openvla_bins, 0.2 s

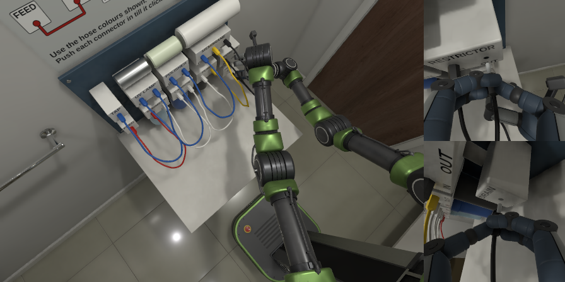R 101 -290 1011, -97 7 24, 22 -25 94, 0, tips 0 -10 130, 12 -1 128, -12 14 131. L 121 -333 926, -39 -23 89, 89 -32 31, 0, tips 0 8 130, 12 0 128, -12 -15 132. Base. Camera 991, 2 -29 -96

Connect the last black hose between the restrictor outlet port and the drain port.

125 126 129 127 127 128 0 128 128 128 128 128 128 128 128 128 126 125 129 128 128 128 0 128 128 128 128 128 128 128 128 128 128 128 128
